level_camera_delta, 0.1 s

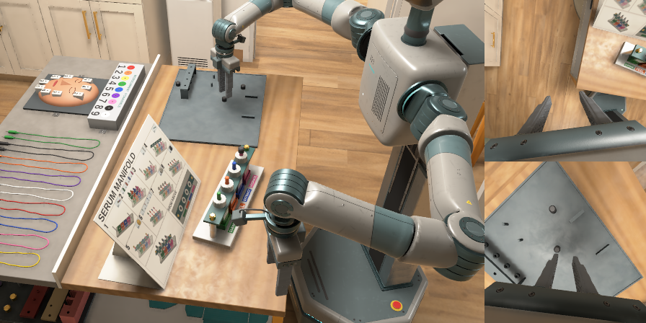R -47 1109 1553, 1 100 -1, 58 -1 -81, 36. L 89 904 595, 0 100 0, -19 0 98, 71. Base. Camera 1181, 1 69 72, 100 -2 0

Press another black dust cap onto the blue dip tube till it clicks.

R496512528501500500500 L500500500 B500500500
